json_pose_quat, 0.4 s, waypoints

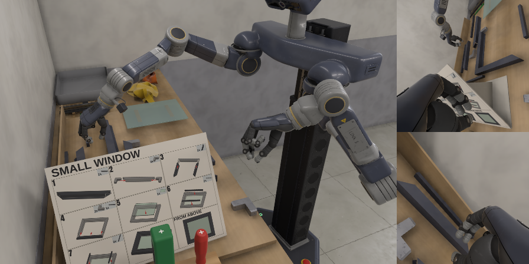R 726 -207 133, 0 -18 -98, 100 1 0, 22, tips 15 28 124, 24 65 125, 6 65 125, -10 40 66, -21 39 60. L 399 298 260, 42 7 -90, -46 87 -15, 5, tips 15 -37 125, 24 -57 125, 6 -57 125, -10 -41 66, -21 -39 59. Base. Camera 844 847 749, -39 -76 -51, -89 46 -1
{"right": {"position": [0.726, -0.207, 0.133], "rotation": [0.064, 0.701, 0.707, -0.065], "gripper": 0.022, "thumb": [0.015, 0.028, 0.124], "index": [0.024, 0.065, 0.125], "middle": [0.006, 0.065, 0.125], "ring": [-0.010, 0.040, 0.066], "little": [-0.021, 0.039, 0.060]}, "left": {"position": [0.399, 0.298, 0.260], "rotation": [0.219, -0.250, 0.943, -0.020], "gripper": 0.005, "thumb": [0.015, -0.037, 0.125], "index": [0.024, -0.057, 0.125], "middle": [0.006, -0.057, 0.125], "ring": [-0.010, -0.041, 0.066], "little": [-0.021, -0.039, 0.059]}, "base": [0.000, 0.000, 0.000]}

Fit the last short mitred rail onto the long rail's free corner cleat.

{"right": {"position": [0.729, -0.244, 0.120], "rotation": [0.040, 0.815, 0.575, -0.058], "gripper": 0.020, "thumb": [0.015, 0.029, 0.123], "middle": [0.006, 0.064, 0.125], "little": [-0.021, 0.039, 0.059]}, "left": {"position": [0.399, 0.298, 0.259], "thumb": [0.015, -0.036, 0.125], "index": [0.024, -0.056, 0.125], "middle": [0.006, -0.056, 0.124], "little": [-0.021, -0.040, 0.059]}}
